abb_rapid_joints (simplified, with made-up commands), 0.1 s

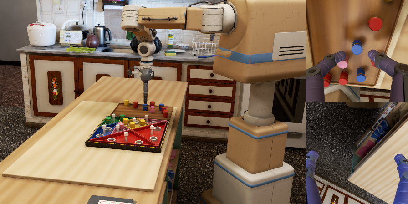R joints 125 1 -105 78 -84 36 74, 400 -89 1172, 0 0 -100, 0 100 0, 126, tips 0 -74 146, 0 74 147. L joints 89 50 -111 100 -69 -4 -68, 367 362 912, 0 0 -100, 89 -45 0, 37, tips 0 27 146, 0 -26 147. Torso joints 594. Base. Camera -1087 1094 1430, 84 -45 -31, -46 -89 3
T_ROB_R: MoveAbsJ [124.7,1.1,-105.4,78.1,-83.7,36.4,74.2], v10, fine, tool0;
T_ROB_R: g_MoveTo 126.1;
T_ROB_R: Set_thumb [0.0,-74.4,146.1];
T_ROB_R: Set_index [0.0,73.6,146.7];
T_ROB_L: MoveAbsJ [89.5,50.2,-111.1,99.6,-68.6,-4.4,-67.9], v10, fine, tool0;
T_ROB_L: g_MoveTo 36.7;
T_ROB_L: Set_thumb [0.0,27.0,146.5];
T_ROB_L: Set_index [0.0,-26.3,146.8];
Set_torso [594.5];
Set_base [0.0,0.0,0.0];

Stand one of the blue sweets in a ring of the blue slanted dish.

T_ROB_R: MoveAbsJ [124.7,1.2,-105.5,78.0,-83.7,36.4,74.1], v10, fine, tool0;
T_ROB_L: MoveAbsJ [88.7,50.1,-111.3,99.3,-67.8,-5.0,-68.3], v50, fine, tool0;
T_ROB_L: Set_thumb [0.0,27.1,146.5];
T_ROB_L: Set_index [0.0,-26.0,146.8];
